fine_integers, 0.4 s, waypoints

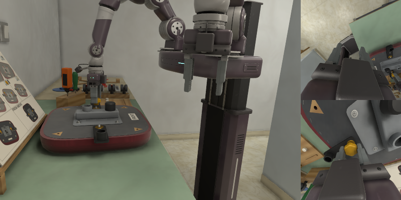R 423 -208 910, 0 0 -100, 48 88 0, 39. L 298 404 1073, 0 1 -100, 70 -71 0, 58. Base. Camera 606 806 1156, -40 -89 -23, -92 40 4
42341,-20818,90959,7789,30431,-23,3940,29767,40422,107310,-29003,-11951,-37,5777,0,0,0

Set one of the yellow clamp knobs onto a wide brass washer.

42384,-20815,90694,7741,30443,-23,3273,29758,40407,107315,-28998,-11949,-40,5777,11,-17,0
